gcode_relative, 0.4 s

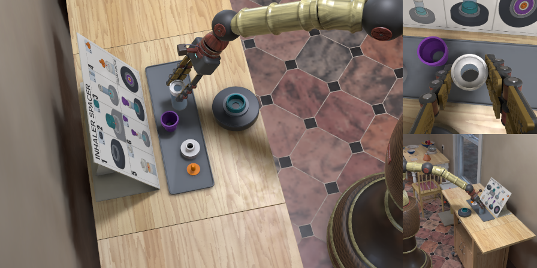R 837 -84 992, 49 22 -84, 41 -91 0, 44. Camera 632 876 2612, 7 -45 -89, -100 -10 -3

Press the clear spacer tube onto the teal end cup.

G91 G1 X-7.9 Y0.4 Z20.5 A0.0 B0.0 C0.0 S35.1
